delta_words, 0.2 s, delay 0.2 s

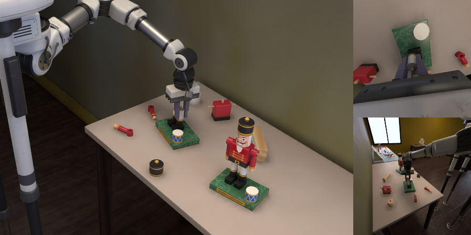R 73 990 1481, 0 100 0, -90 0 -43, 22. Base. Camera 1080, 3 56 83, 100 -6 0

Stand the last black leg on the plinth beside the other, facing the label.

R down 8 near 1 tipaway 0 close 21 B500500500
